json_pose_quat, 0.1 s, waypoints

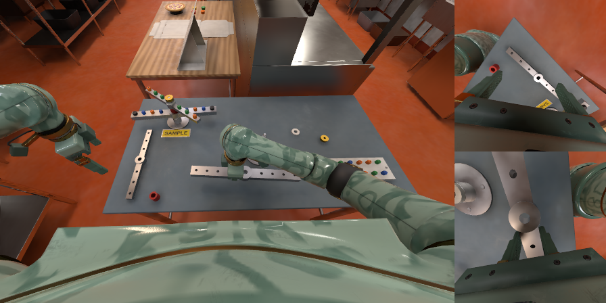R 331 -35 79, 1 -1 -100, -100 8 -1, 36. L 353 394 187, 0 -2 -100, 87 50 0, 110. Base. Camera 102 -2 617, 51 -1 -86, -3 -100 0
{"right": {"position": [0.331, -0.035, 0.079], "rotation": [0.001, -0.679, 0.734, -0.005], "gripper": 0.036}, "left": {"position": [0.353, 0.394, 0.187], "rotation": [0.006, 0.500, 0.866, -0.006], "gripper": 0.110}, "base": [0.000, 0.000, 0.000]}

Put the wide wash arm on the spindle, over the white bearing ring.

{"right": {"position": [0.366, -0.044, 0.145], "rotation": [-0.002, -0.679, 0.734, -0.003], "gripper": 0.026}, "left": {"position": [0.354, 0.394, 0.187]}, "base": [0.000, 0.001, 0.000]}
